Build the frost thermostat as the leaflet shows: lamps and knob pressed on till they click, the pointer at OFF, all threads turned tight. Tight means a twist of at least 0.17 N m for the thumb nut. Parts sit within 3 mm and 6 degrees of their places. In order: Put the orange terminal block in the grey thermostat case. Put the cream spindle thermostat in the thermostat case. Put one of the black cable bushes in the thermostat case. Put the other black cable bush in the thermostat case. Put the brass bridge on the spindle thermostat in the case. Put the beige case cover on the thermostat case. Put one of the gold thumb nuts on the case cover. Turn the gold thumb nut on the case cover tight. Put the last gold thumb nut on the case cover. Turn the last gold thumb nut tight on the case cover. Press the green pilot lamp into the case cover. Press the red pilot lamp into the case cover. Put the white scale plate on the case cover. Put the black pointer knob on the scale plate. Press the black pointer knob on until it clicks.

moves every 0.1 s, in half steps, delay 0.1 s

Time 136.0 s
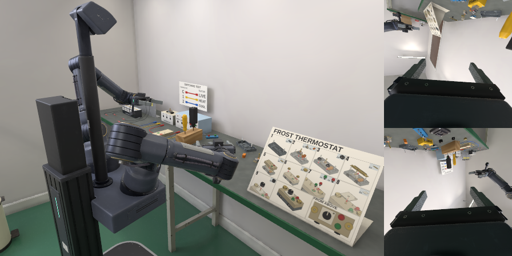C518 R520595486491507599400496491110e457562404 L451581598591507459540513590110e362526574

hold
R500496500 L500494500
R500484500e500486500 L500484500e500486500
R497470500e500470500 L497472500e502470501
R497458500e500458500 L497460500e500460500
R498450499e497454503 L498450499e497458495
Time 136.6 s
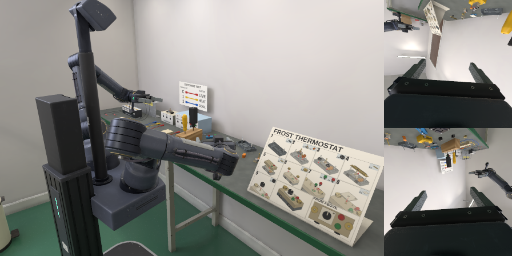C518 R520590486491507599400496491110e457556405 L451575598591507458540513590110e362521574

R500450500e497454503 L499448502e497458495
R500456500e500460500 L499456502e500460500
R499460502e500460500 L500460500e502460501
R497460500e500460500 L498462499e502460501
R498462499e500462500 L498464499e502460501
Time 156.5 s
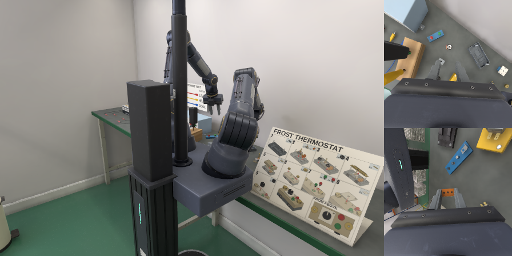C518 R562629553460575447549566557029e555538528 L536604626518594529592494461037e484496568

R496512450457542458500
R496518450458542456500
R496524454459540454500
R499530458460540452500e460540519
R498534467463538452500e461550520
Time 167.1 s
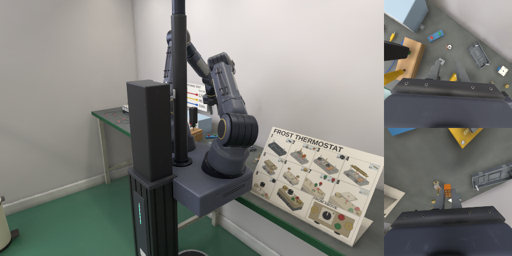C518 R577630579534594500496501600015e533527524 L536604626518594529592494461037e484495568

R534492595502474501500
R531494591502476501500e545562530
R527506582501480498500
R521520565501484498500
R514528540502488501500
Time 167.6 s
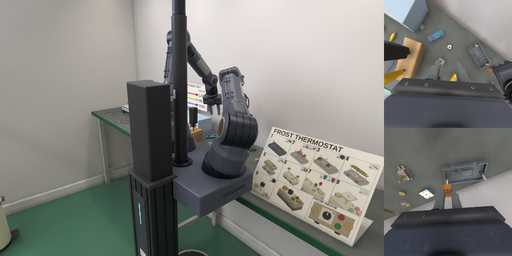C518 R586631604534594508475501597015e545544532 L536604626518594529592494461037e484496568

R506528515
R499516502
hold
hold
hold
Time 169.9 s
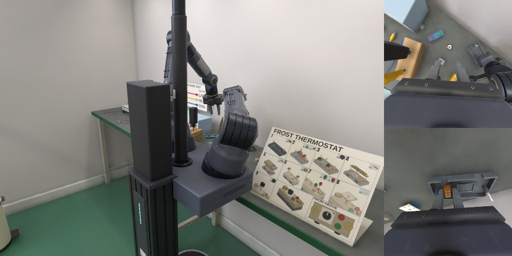C518 R588651607533594510471500596021e548559535 L536604625518594529592494461037e484496568

R499460497 L495510460489492499505
R499438497 L494518434483486497500
R501424494 L496526413477482496500
R514420480502502501500 L508530405471478498500
R525424464505504503504e501424478 L517532406470476499504
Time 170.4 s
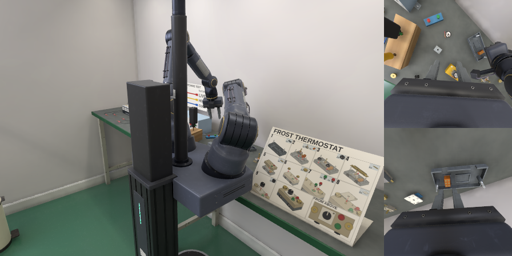C518 R588637607533594510472500596021e547546532 L535609610518597516596487474042e484495566

R539434447507508504500e508416465 L532534408469476501500
R546442434507510504506e518418460 L545534413469478501500
R552444428509510505500e526422455 L560534419469478501500
R552444428509510505500 L571534428471478502504
R550444427509510505500 L581534433472478505500
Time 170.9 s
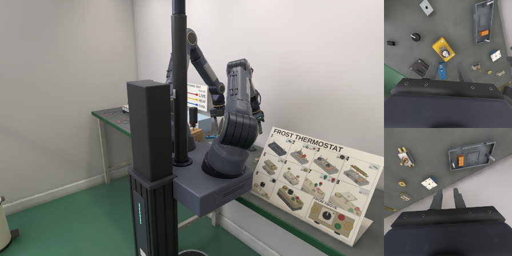C518 R600620591531594514479492597027e552523521 L547619587516598491599484500050e498500570

R549444429507510504504 L587532439474480506500
R551444430507510504500 L588530442476480505500
R551444430507510504503 L589528445476480505504e570552519
R550444427506508506500 L591520448479484504500
R549444429508508507500 L593512454481486505500
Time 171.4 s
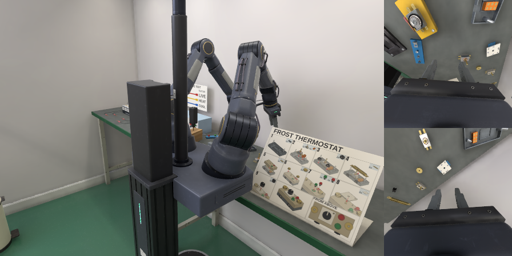C518 R614605572528594519489484598034e561507503 L571628571513595471597493522054e518512574

R551446430508510507500e526466439 L589510461485488503500
R550446432507510504504 L578514468489492503500
R544448435507510504500 L545522482495494502500
R541452440506508506500 L518528492496496500503
R529466457504506505500 L503518499
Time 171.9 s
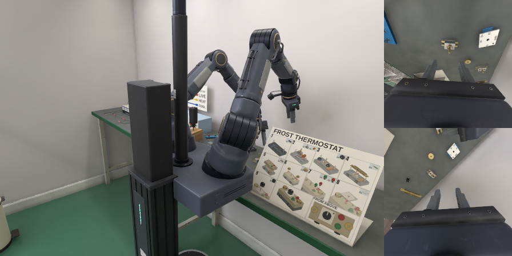C518 R628590554525594524498476597038e567499486 L590633563512592462595500531054e530523573

R518478473 L497506501
R507490488
hold
R498498499
hold
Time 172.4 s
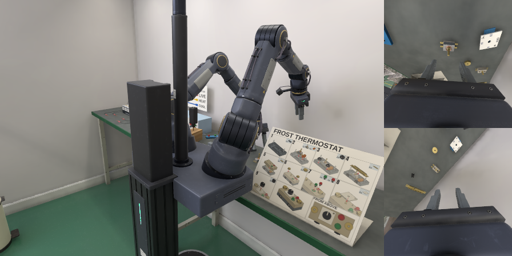C518 R631586549524594525500475597038e568498483 L591635563513591461595500531057e530524573

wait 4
R497500501 L497498501
hold
hold
hold
R497498498 L498512499
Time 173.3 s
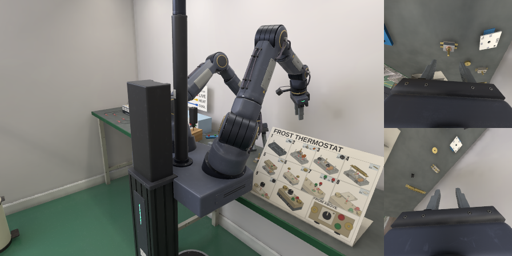C518 R631587549524594524501475597038e568498483 L590635563513591461595500531057e530524573

L498526499
L499542497
L499550497
L499550497
L498544499
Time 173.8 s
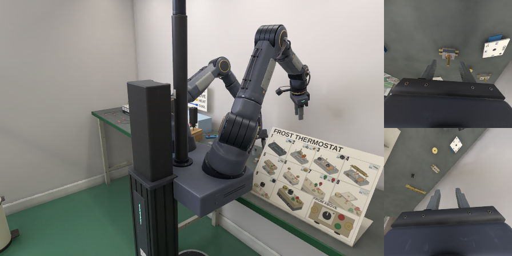C518 R631587549524594524501475597038e568498483 L590646563513591461595500531057e534531575

L500532500502500501500
L498520499
L498508499
hold
R498498499
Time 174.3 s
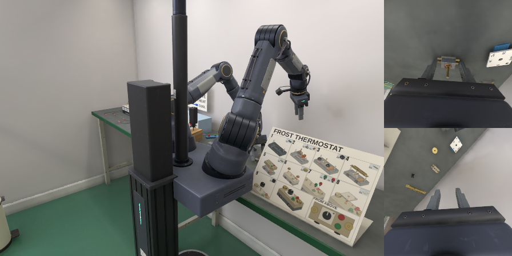C518 R631587549524594524501475597038e568498483 L590651563512592462595500531057e536535576

L498498499500500500495
hold
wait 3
L498500499500500500495
hold
L498498499500500500495
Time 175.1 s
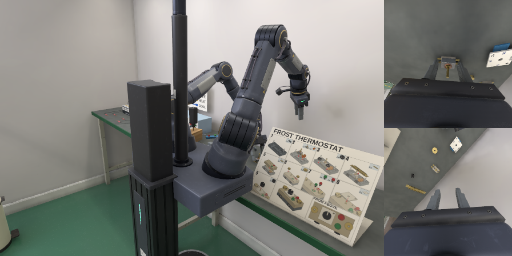C518 R631587549524594524501475597038e568498483 L590651563512591461595501531047e536535576

hold
L499498497500500500495
hold
L498498499501500498495
hold
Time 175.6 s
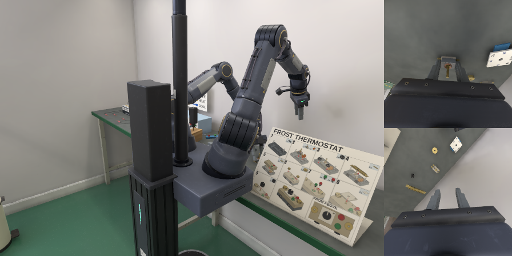C518 R631587549524594524501475597038e568498483 L591651563512591461595501531036e536535576

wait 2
L500500500500500500495
hold
L498500499500500500504
hold
L498496499
L498482499
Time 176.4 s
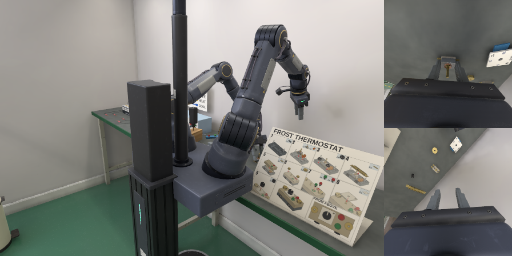C518 R631587549524594524501475597038e568498483 L590651563512591462595500531035e536535576

L498462499
L498438503500496500500
L495426513500488500500
L489432540500466500500
L480448567499444502500
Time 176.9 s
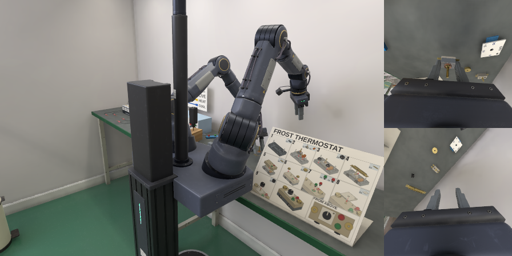C518 R631587549524594524501475597038e568498483 L590637565516592463592500538035e529523574

L478464584498434499500
L476476587500430500500
L475486594500426500500
L474492595500426500500
L473496593500428500500
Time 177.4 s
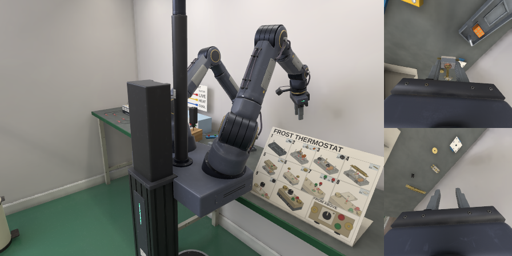C518 R631587549524594524501475597038e568498483 L584630589535591479550501587035e519516577

L472494594502428501500
L471492592502430501500
L479492587500432500500
L504510569500444500500
L530526545502460501500
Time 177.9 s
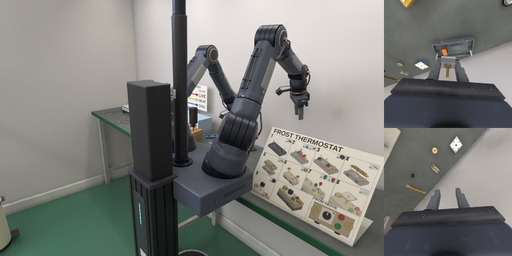C518 R631586549524594524500475597038e568498483 L578629615540592505485501599035e521516575

L536530518502478501500
L528520500
L513510494
hold
L499498497
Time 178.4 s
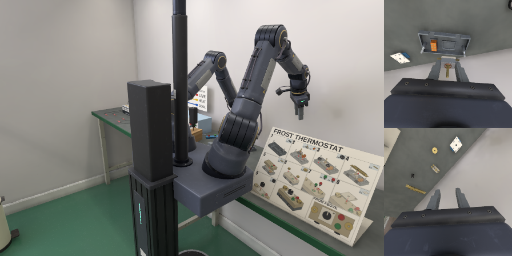C518 R631587549524594524500475597038e568498483 L585635618538592511471501596035e528522574

hold
L498502499
L498516499
L497534498501500498500
L497548498
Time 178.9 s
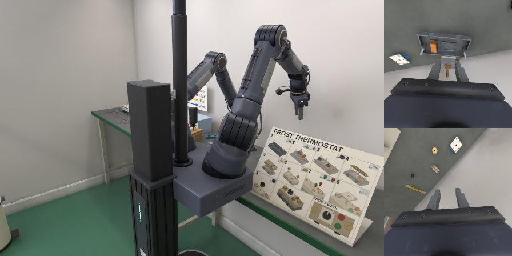C518 R631587549524594524501475597038e568498483 L585639618539592511471501596035e528524576

L496550500
L496540500
L498528499
L499518497
L498512499
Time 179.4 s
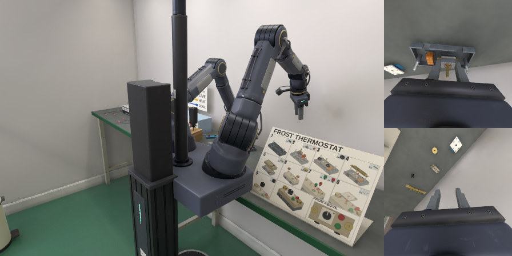C518 R631587549524594524501475597038e568498483 L584650618539591511471500596035e529531581

L498506499
hold
hold
L499498497500502500510
hold
hold
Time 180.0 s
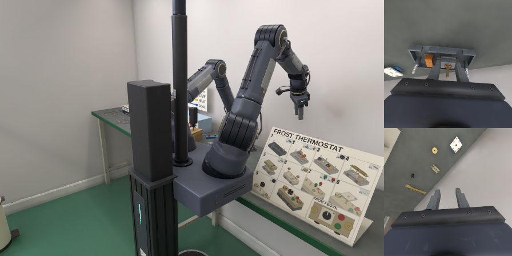C518 R631587549524594524501475597038e568498483 L584651618539591511472501596042e529532582

hold
R500506491500504500500 L498490499
R504520481497508501500 L498474499
R510538466493512501500 L498454499
R516560452489516499500 L500434500
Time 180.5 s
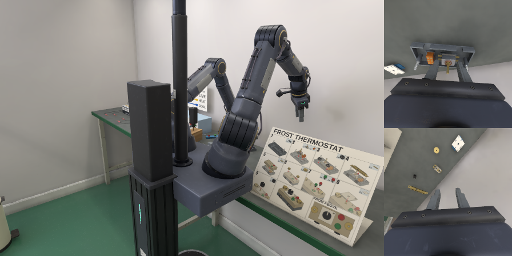C518 R632591545525595521506477597038e568498484 L584645618539591511472500596045e529528579

R520574440486520497497e502520540 L488428498502496501500
R521580434486524497500 L463432497502492504500
R520578436486524497500 L435448498502490508500
R521580434485524494500 L415464496504486509500
R521582434485526494500 L405470492506482510500
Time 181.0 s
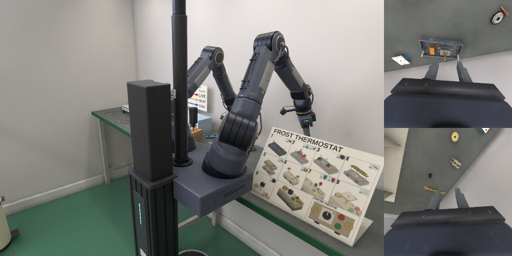C518 R638613528530595502526490596035e571506495 L572630618534593516465497593045e522513570

R520578436486524492500 L405466490506484510500
R520578440486524492500 L407460486504484509500
R516578452486522492500e508568567 L408456484504484509500
R509568468491518492497e502566561 L409454485506486510500
R503550483494512494497 L408454484507488508500
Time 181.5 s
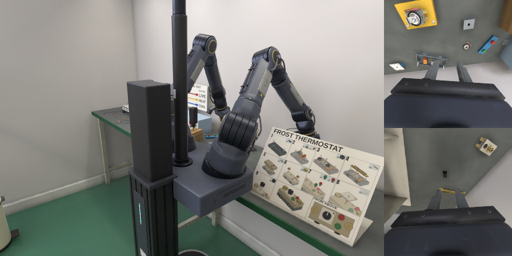C518 R643635514535592483546499589035e573521511 L546619615523594525452489587045e512500558

R499526493496506495497 L410454484505488507500
R499510497 L409454485504490505500
R500500500500500500500 L413456487502492504500
L419460489502494504500
L434468490
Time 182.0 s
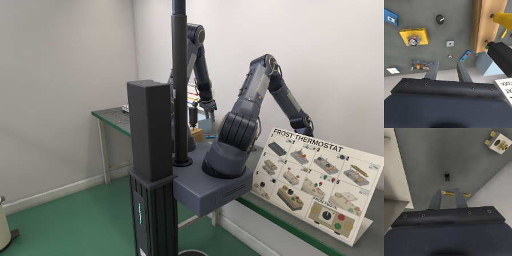C518 R643638514536591480548500588032e573525514 L523607611517594530445484582045e497491547

L456480493501498503500
L474488497e482494492
L489494499
hold
hold
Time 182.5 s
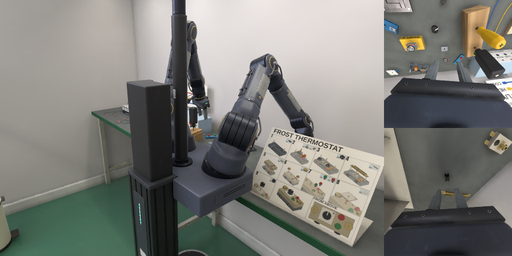C518 R643638514536591480548500588032e573525514 L516604610516594530445483582045e492489544

hold
R500516496500502500500
R500534496
R502548497500502500500
R501554498
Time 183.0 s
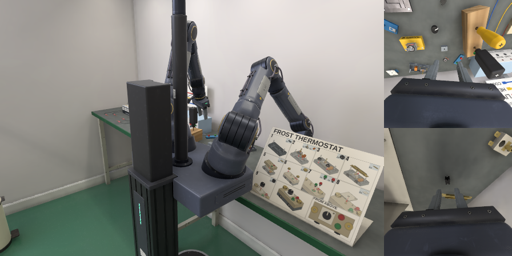C518 R644645513535591480549500587032e575530516 L516604610516594530445483582045e492489544

R499544497
R499528497
R499512497
hold
R498500499
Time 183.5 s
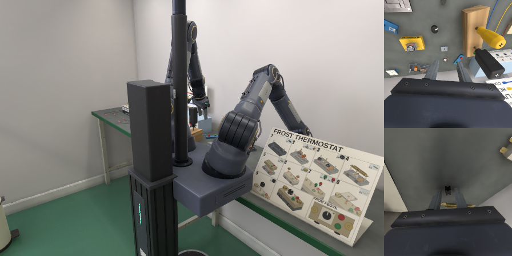C518 R644652513535591480550500587032e578535518 L516604610516594530445483582045e492489544

R498500499500500500495
hold
hold
hold
R499498497500500500495
hold
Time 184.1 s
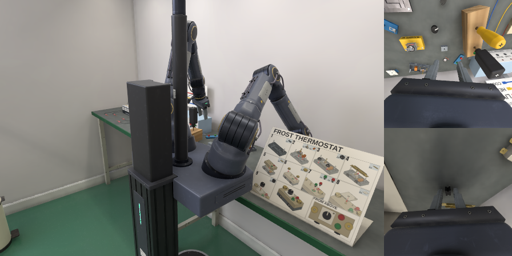C518 R644652513535591480550500587022e578535518 L516604610516594530445483582045e492489544

R499498497500500500495
hold
R498498499501500498495
hold
R498500499500500500496
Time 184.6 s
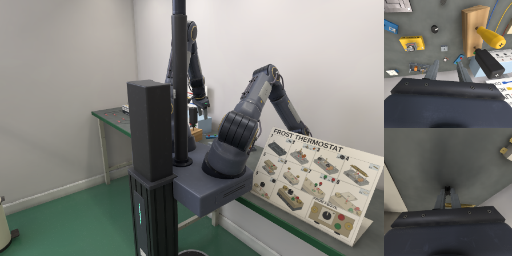C518 R644652513536591480550500587013e577535518 L516604610516594530445483582045e492489544

hold
R501498498500500500496
hold
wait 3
R498480499
R498458499500502500500
